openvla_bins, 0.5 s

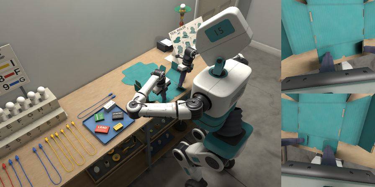R 294 -67 1572, -15 82 55, 74 -27 61, 0. L 169 34 1520, 22 59 78, 73 -63 27, 0. Base. Camera 1858, -6 -72 -69

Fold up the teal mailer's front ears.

130 147 140 133 129 120 0 135 129 127 127 124 124 1 128 128 128
